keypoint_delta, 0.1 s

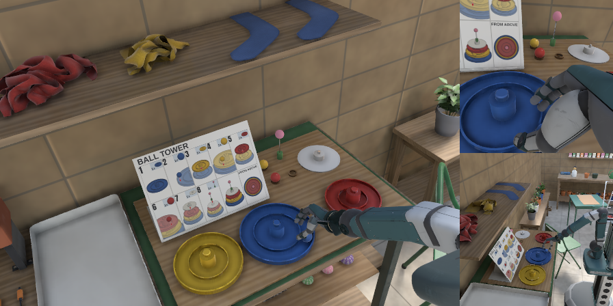R 137 968 802, -58 81 5, 10 0 100, 47, tips 15 16 124, 21 78 125, 4 78 125. Base. Camera 1050, -5 63 78, 100 9 0

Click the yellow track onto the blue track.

R450486495503498482490498491t500499500i500501500m500502500 B500500500
